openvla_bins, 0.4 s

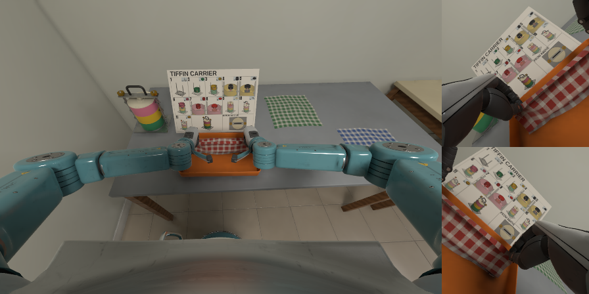R 111 -25 652, -1 27 96, -2 -96 27, 0, tips 13 43 122, 17 54 124, 4 53 123. L -109 -21 649, -1 27 96, 2 96 -27, 0, tips 15 -46 122, 20 -54 125, 5 -51 123. Base. Head 0 55. Camera 611, 0 -57 -82

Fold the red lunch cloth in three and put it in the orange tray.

128 121 149 122 128 128 0 128 128 128 128 128 128 128 128 128 128 121 149 122 128 128 0 128 128 128 128 128 128 128 128 128 128 128 128 128 128
